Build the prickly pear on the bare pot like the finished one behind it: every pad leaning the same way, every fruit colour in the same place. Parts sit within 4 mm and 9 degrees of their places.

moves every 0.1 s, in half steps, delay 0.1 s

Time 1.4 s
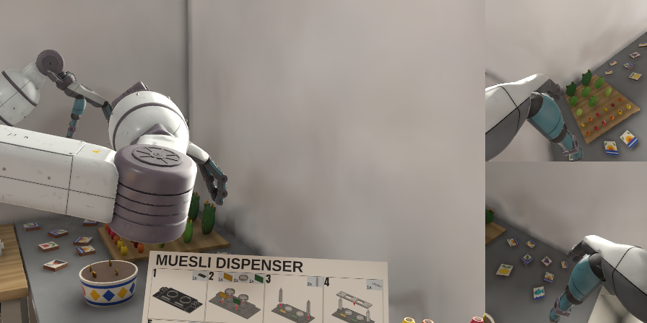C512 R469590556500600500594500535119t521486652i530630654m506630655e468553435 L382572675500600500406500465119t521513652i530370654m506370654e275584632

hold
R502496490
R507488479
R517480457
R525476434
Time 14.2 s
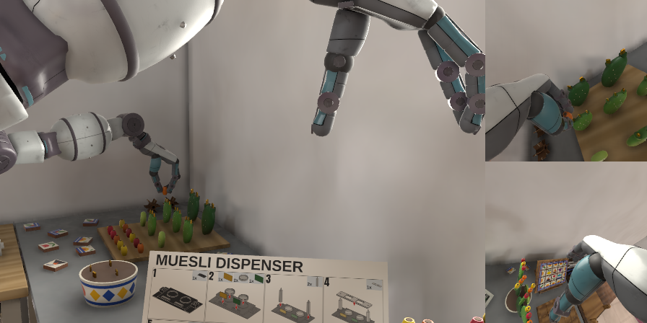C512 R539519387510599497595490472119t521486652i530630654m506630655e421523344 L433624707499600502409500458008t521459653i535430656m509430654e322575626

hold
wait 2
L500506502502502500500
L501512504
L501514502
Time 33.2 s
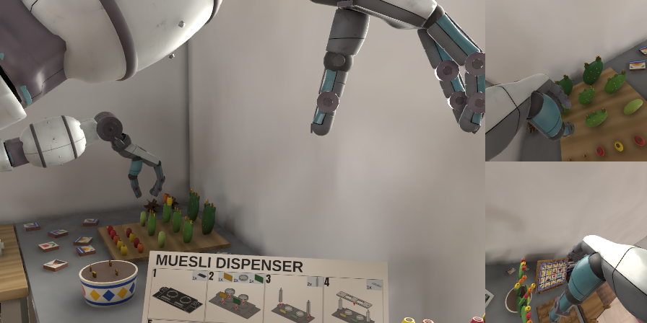C512 R539519387510599497595490472119t521486652i530630654m506630655e421523344 L419624679500600501422500437033t521469653i533415654m509415655e294589616

L457576458500442500500
L465566467500452500500
L477554478500466502500
L487538484501480502500
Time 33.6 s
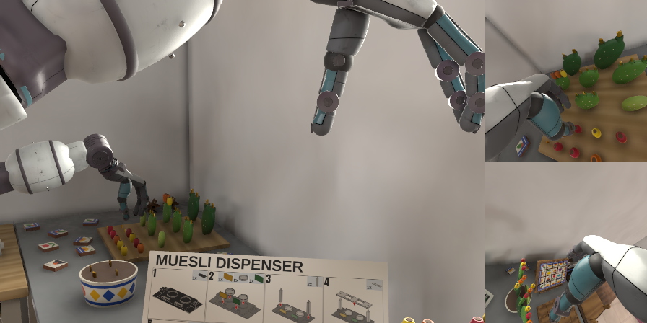C512 R539519387510599497595490472119t521486652i530630654m506630655e421523344 L409639671501600501453501412033t521469653i533415654m509415655e292601602

L494524492501490502500
L497514495500494502500
L498504500
hold
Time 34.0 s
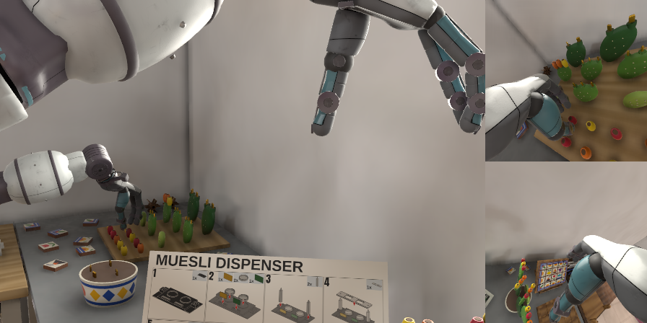C512 R539519387510599497595490472119t521486652i530630654m506630655e421523344 L408643670500600501460501408033t521469653i533415654m509415655e292603600

hold
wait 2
L501510496t500495500i500502500m500504500
L501520494t500494500i500504500m500505500
L499524496500500502500t500494500m500505500
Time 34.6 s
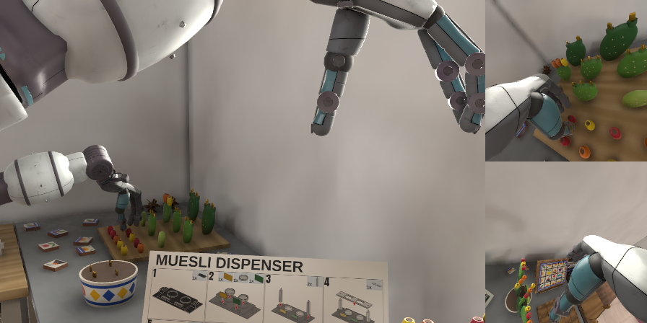C512 R539519387510599497595490472119t521486652i530630654m506630655e421523344 L408645669500600501460501408028t521465653i533417654m509418655e292604599

L500522500t500495500i500504500m500505500
L500518500t500496500i500504500m500505500
L500514500t500496500i500504500m500505500
Lt500496500i500504500m500505500
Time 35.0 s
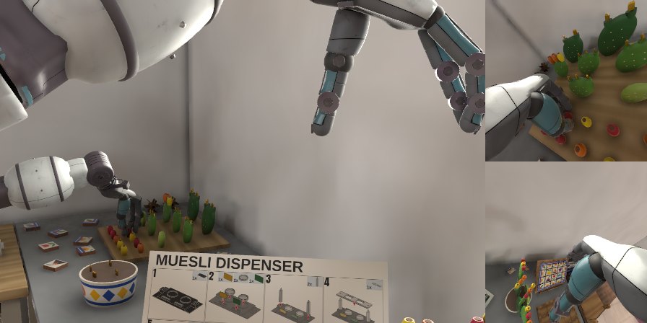C512 R539519387510599497596490472119t521486652i530630654m506630655e421523344 L408649669499600501460500408017t522460653i533422654m509424655e293604598

Lt500496500i500504500m500505500
L500500500t499500500i500504500m500505500
Lt500501500i500504501m500506500
Li500505500m500500499
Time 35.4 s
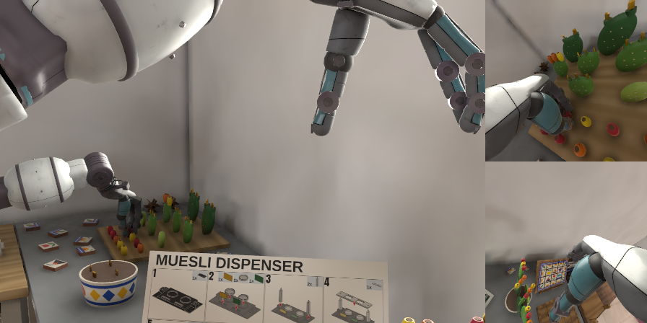C512 R539519387510599497595490472119t521486652i530630654m506630655e421523344 L408649669499600501460500408011t521460654i533426655m509429655e293604598

Lt500494499i500500499m500501499
L500498498t501490498i500500499m500501499
L500484498t501493498i500499499
L502466500500502500500i500502500m500503499
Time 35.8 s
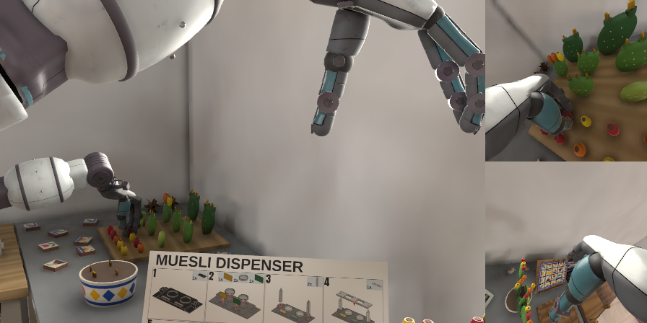C512 R539519387510599497596490472119t521486652i530630654m506630655e421523344 L408648669499600501460500408009t521457653i534425655m509429655e293604598

L507440504500508500500i499503499
L515422506500518500500
L532408512500534500500e503452561
L547408518500550502500t500495499
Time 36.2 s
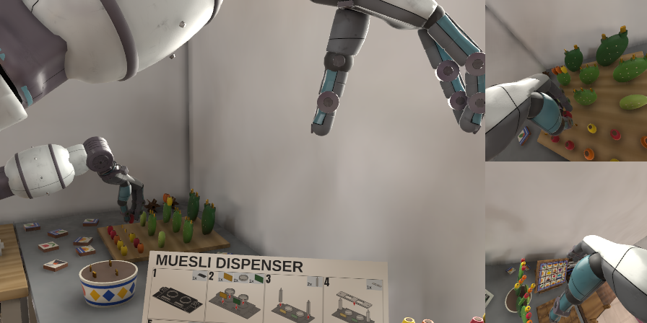C512 R539519387510599497595490472119t521486652i530630654m506630655e421523344 L412633670499600501447501415009t522457653i533426654m509430654e293598606

L562418524500560502500t500494499
L572438526500564502500m500503499
L579462530500562500500i500503499
L583484531500558500500
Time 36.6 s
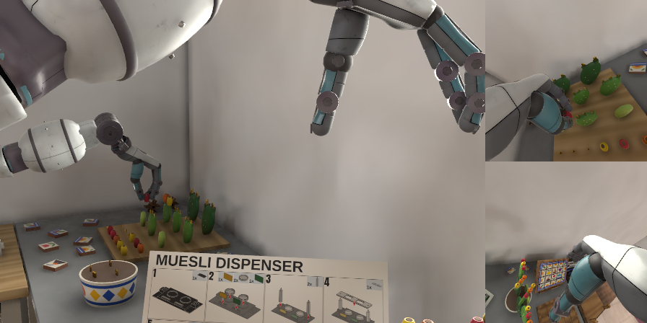C512 R539519387510599497595490472119t521486652i530630654m506630655e421523344 L427619675497600503415499447009t522457653i534426654m509430655e301585621

L583506529498548500500
L580516528499536498500
L559522519500524498500
L536522511500514498500
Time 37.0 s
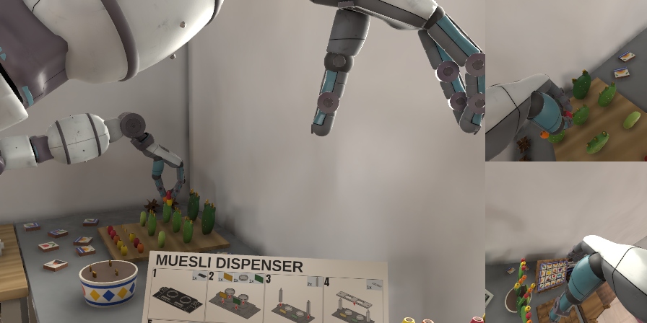C512 R539519387510599497596490472119t521486652i530630654m506630655e421523344 L442622681498600503404498473008t522457653i534426654m509430655e318579624

L517516506
L506508501500502498500
L502502500
hold
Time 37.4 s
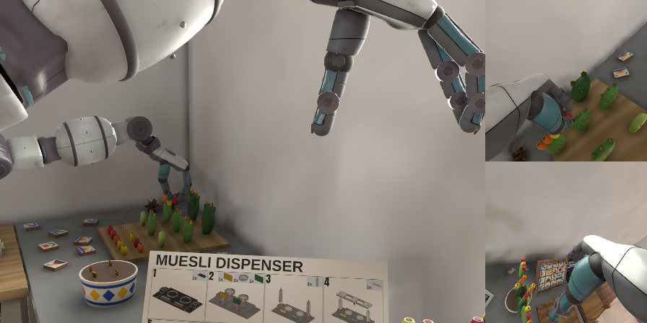C512 R539519387510599497595490472119t521486652i530630654m506630655e421523344 L445624681498600503403499476008t522457653i534426654m509430655e321579623

hold
hold
hold
hold
L500506502
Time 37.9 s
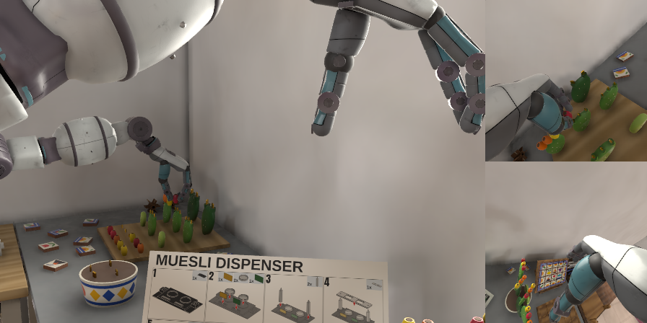C512 R539519387510599497596490472119t521486652i530630654m506630655e421523344 L445624681499600503403499475008t522457653i534426654m509430655e321579623

L499512504
L499514504
L500512502502498500500
L500512500
